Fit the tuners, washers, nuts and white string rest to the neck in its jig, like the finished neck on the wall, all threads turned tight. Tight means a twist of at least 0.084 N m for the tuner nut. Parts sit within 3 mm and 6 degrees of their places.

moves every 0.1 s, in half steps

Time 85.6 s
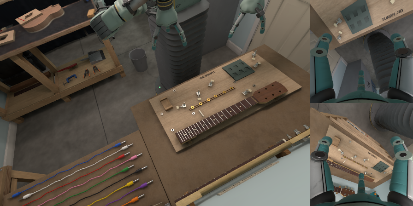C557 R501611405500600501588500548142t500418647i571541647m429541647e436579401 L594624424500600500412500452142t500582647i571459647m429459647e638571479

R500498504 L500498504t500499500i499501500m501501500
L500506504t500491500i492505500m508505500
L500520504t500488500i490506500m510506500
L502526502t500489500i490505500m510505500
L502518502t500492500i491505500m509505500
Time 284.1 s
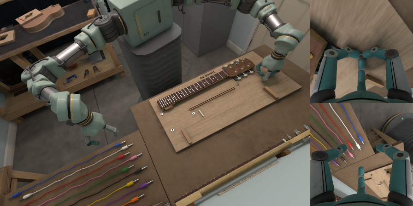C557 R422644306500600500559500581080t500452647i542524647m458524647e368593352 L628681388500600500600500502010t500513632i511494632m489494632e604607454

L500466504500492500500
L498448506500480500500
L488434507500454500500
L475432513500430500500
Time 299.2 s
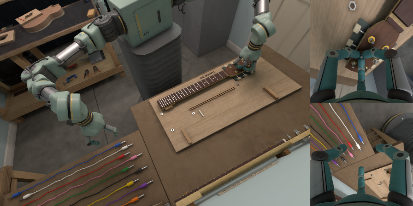C557 R422644306500600500559500581080t500452647i542524647m458524647e368593352 L601672400500600504402499518008t500512632i510494632m490494633e608590465

L498502500507630490500
L500500502504628500500
L500502502501620510500
L500502502499586512500
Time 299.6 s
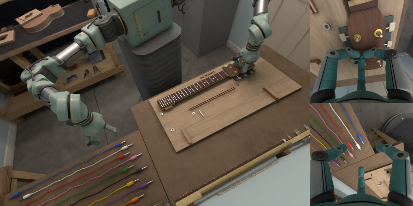C557 R422644306500600500559500581080t500452647i542524647m458524647e368593352 L601672400503600505440498580008t500512632i510494632m490494633e607586463

L500500502500546508500
hold
hold
hold
L500498502t500495496i494504496m507504495
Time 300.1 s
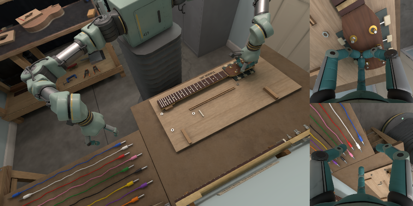C557 R422644306500600500559500581080t500452647i542524647m458524647e368593352 L601672400501600505450497587008t500512633i510494632m490494633e607586463

L500494502500490500500t500498499i498501499m502502499
L500490502498450498500t500501500i501500500m499500500
L500486502498404496500t500502500i502499500m498499500e500500500
L500488502498368496500t500502500e500502500
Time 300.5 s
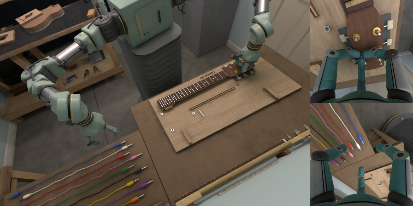C557 R422644306500600500559500581080t500452647i542524647m458524647e368593352 L601671400501600504431498573009t500513633i511494632m490494633e607586464

L498492502498356496500m498498500e500508498
L498496502498352496500t500501500i501499500e502518502
L500498504498352496500
L502498504498352496500
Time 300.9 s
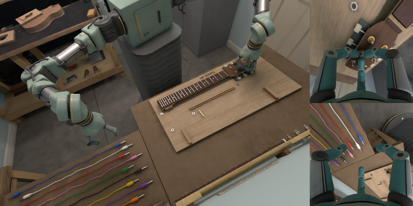C557 R422644306500600500559500581080t500452647i542524647m458524647e368593352 L601670400500600504400500496013t500514633i512493633m488493633e608588464

L502498504500352496500
L500498502500352496500
L498498502500352496500
L498498502500352496500
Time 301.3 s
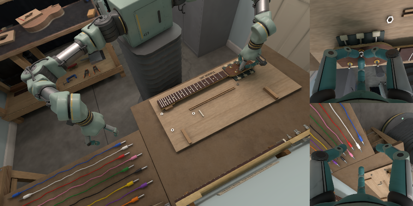C557 R422644306500600500559500581080t500452647i542524647m458524647e368593352 L601670400499600504439502421013t500514633i512493633m488493633e608591466

L500498502500352496500
L500498502502352496500
L500498504502352496500
L500498504502352496500
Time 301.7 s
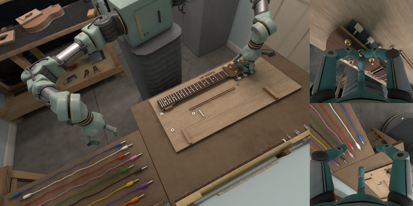C557 R422644306500600500559500581080t500452647i542524647m458524647e368593352 L601670400498600503521504402013t500514633i512493633m488493633e609595467

L500498504502352496500
L500498502502352498500
L500498502502352498500e500514500
L500498502504352498500
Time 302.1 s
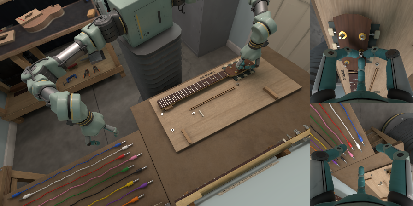C557 R422644306500600500559500581080t500452647i542524647m458524647e368593352 L601670400497600503589504454013t500514633i512493633m488493633e609599469

L500498502504352498500
L500496502504352498500
L500498502504352498500
L500502502506352498500
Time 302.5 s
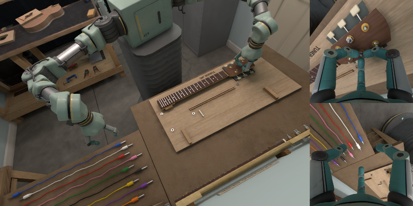C557 R422644306500600500559500581080t500452647i542524647m458524647e368593352 L601670400496600502592503538013t500514633i512493633m488493633e609602469

L500504502506360498500
L500508502504400498500
L500510502t500496500i496502500m504502500
L498508502500484500500t500495500i496503500m504503500
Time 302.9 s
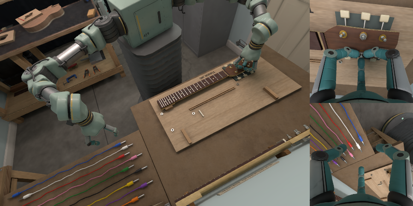C557 R422644306500600500559500581080t500452647i542524647m458524647e368593352 L601672400496600502551500586012t500514633i512493633m488493633e608605469

Lt500495500i496503500m504503500
Lt500500499i499501499m501501499
Lt500497497i496502496m504502496
L500502502t500496497i495503496m505503496
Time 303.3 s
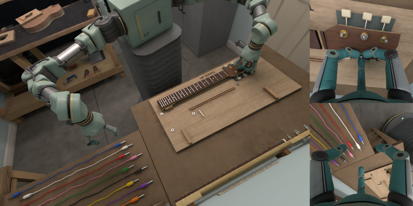C557 R422644306500600500559500581080t500452647i542524647m458524647e368593352 L601672400496600502550500587008t500512633i510494633m490494633e608606469

L500500502500508498500t500496498
L498500502504542492500m504502497
L498500502507582486500
L498500502509614486500
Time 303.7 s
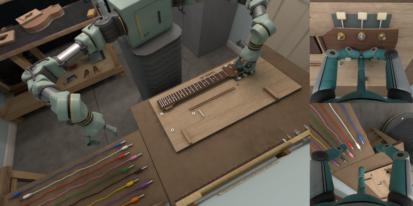C557 R422644306500600500559500581080t500452647i542524647m458524647e368594352 L601672400500600504565497576008t500512633i510494632m490494632e608604468

L498500502508626494500
L500500502504628506500
L502500504497628518500
L502500504491628526500t500495497i494503496m505503497
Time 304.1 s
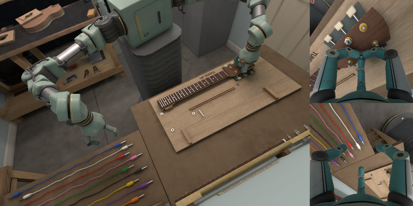C557 R422644306500600500559500581080t500452647i542524647m458524647e368593352 L601672400503600505599497512008t500512633i511494632m490494632e608601467

L502500504487628527500i493504495m506504496
L502500504485628521500
L500500502487628511500t500494496i492505494m508505494
L500502502494628498500
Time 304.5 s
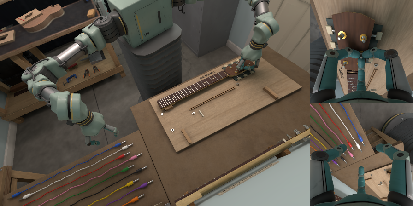C557 R422644306500600500559500581080t500452647i542524647m458524647e368594352 L601672400491600500581507442008t500512632i510494632m490494633e609600470

L498500502503628486500i491505494e496474466
L498500502507628480500
L498500502511628483500
L498502502508628492500
